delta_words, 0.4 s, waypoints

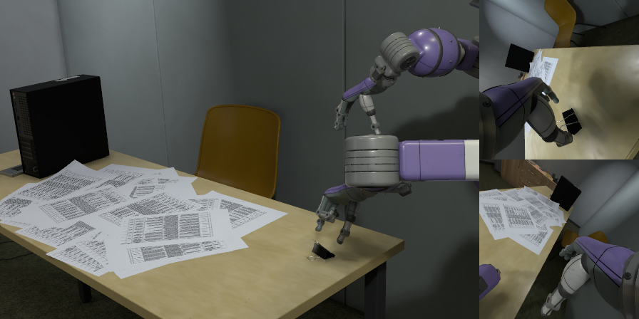R 269 429 1524, 0 100 0, -70 0 71, 96, tips 15 -12 123, 21 106 124, 4 106 125, -13 107 122. L 179 638 1381, -43 87 -24, 49 0 -87, 46, tips 15 -5 124, 15 -88 125, 6 -44 75, -10 -40 66. Camera 691, -2 31 95, 100 5 0

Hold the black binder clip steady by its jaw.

R right 0 L right 6 up 13 away 3 tipaway 0 close 1t500500500i500500500m500500500r500500500
